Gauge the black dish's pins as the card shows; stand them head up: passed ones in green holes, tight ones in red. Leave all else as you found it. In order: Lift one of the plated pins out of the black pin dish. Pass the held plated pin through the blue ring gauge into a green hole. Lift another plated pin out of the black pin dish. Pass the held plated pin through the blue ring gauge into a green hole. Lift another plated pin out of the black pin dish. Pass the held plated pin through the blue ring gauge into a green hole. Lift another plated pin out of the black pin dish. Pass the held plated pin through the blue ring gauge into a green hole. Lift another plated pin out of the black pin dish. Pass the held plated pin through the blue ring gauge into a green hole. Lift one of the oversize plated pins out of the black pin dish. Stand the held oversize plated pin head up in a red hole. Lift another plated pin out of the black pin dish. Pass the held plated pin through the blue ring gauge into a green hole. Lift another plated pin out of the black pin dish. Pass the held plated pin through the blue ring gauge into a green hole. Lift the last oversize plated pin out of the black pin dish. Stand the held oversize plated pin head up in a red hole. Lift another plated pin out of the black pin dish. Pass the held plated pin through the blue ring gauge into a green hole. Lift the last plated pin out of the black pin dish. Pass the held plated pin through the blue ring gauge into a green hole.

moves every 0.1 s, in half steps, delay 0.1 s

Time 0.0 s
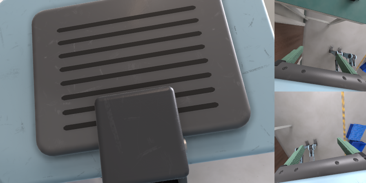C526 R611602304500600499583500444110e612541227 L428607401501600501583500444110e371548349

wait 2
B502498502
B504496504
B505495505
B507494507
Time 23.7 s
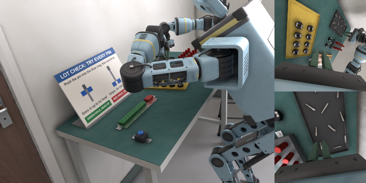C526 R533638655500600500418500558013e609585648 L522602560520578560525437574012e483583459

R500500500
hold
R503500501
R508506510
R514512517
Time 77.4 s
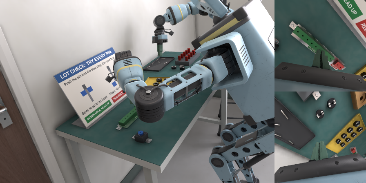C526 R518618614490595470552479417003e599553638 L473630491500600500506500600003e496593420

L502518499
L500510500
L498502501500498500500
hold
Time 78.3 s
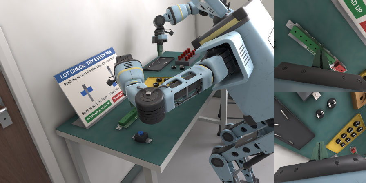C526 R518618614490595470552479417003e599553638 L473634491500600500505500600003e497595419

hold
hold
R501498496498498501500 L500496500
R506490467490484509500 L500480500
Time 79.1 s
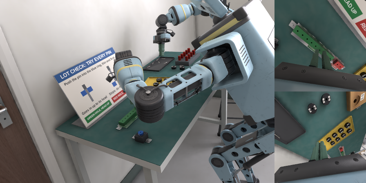C526 R521614602485589457569478431003e604556641 L474627492500600501506499600012e496593421

R524464385470456543500e521538520 L559444584525510492500e478492536
R520476386472460543500e507540515 L569456597529512493500
R514490393476468537500 L572458599531512492500
R503506419485482524500 L572458599531510492500
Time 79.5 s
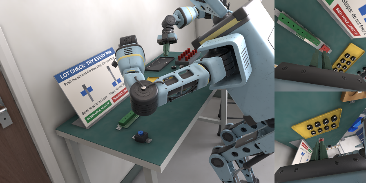C526 R525607578478571434592492461003e608563645 L485613508505598517512482598012e491591429

R494520449 L570458599531510492500
R493518479 L570458599532512494500
L572458599532512496500
R500502500 L572456599532510496500
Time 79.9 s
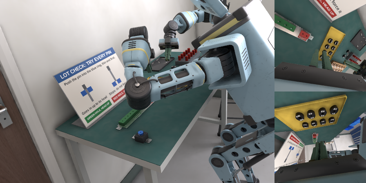C526 R525610565476564427595500469003e604567645 L501604530512592538519460590012e486592442

R500500500 L570460599532510494500
L564478599528508495500e492510574
L555502592522506497500e498514570
L537522568515504499500e501520548
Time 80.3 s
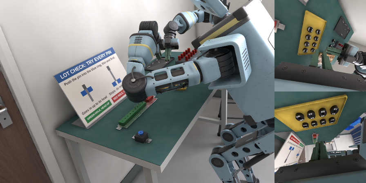C526 R525610565476564427595500468003e604567645 L516596551519581556523441577012e484594459

L518532543
L506524519
hold
hold
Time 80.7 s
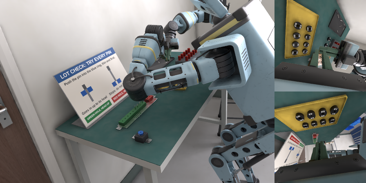C526 R525610565476564427595500468003e604568645 L521601561520577561524436573012e484598467

hold
hold
L502510508
L506518513
L506516513
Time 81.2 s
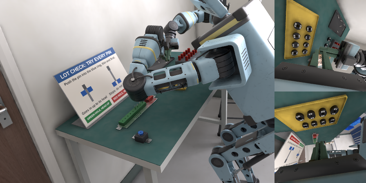C526 R525610565476564427595500468003e604568645 L522602562520577561524436573012e484598467

L502508508
hold
hold
L500502500500500500488
hold
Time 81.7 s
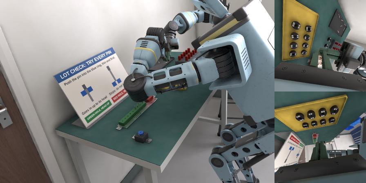C526 R525610565476564427595500468003e604568645 L522604564520577561524436573012e484599468

hold
hold
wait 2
R500500500500500500510
hold
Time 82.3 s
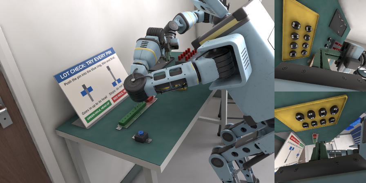C526 R525610565476564427595500468003e604568645 L522604564520577561524436573003e484599468

hold
hold
R503494516504494505500 L496490487
R508482544510486511500 L488472462498500501500
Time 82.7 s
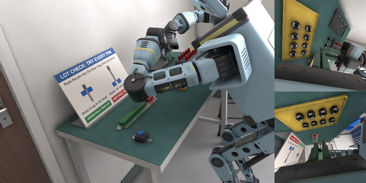C526 R525610565476564427595500468013e604568645 L522604564520577561524436573003e484599468

R508486569523472524500 L478470433494500500500
R502502579536454539500e516496505 L470488407486498502500
R497518583544440545500 L463506392482498504500
R497522583546432544500 L461514386480498504500
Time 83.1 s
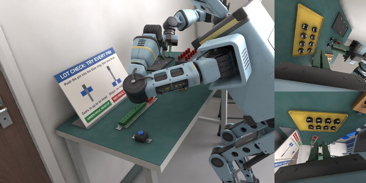C526 R526608578478571433597521490013e608568646 L518600551519580557524440576003e484596457

R498522585545428542500 L461516385480498504500
R496522585544426538500e496504499 L461516386480500504500
R496522585543424535500e493502498 L461516386480500504500
R496522585541420531500e493504498 L461516386480498504500
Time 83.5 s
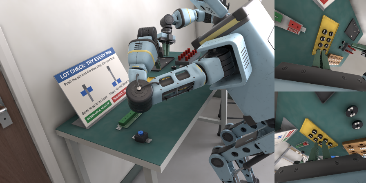C526 R526613597484585450576543548013e608569647 L509603526515587546525451584003e489594435

R497522583540420525500e491502497 L464514388480498504500
R498520585538418521500e488500495 L463514386481498506500
R498520585537416517500e488500495 L461514386481498506500
R498518585536414514500e488500495 L461514386480498504500
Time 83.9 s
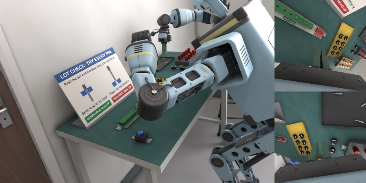C526 R525618615490594468524533591013e606570646 L501606502511593534525464590003e500589414

R496516585535412510500e486498494 L462512388480498504500
R497520587533410504500e486504494 L461514386481498506500
R497536577529420499500e486512496 L462514388481496506500
R498564564522434497500e489520499 L462512388481496506500
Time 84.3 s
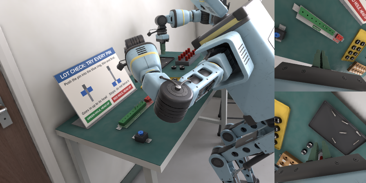C526 R525622634497599489461509591013e603571645 L493609477507597521525478594003e515581398

R497578543516456497500 L462512388481498506500
R500572519508480499500 L461512386481498506500
R499546503 L464522396483498506500
L472546412485498505500
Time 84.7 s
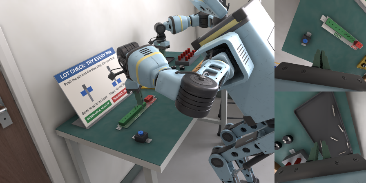C526 R525636643500600500432500573013e601576645 L484612453502600508524492597003e530573389

R500504500 L479556442490498503500
L489554474
L498538494
L501518502
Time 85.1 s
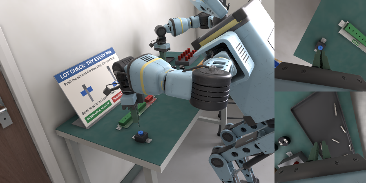C526 R525639643500600500432500573013e601577645 L479622439500600500522500597003e537569387

L501504502
hold
hold
R506506504 L501510502
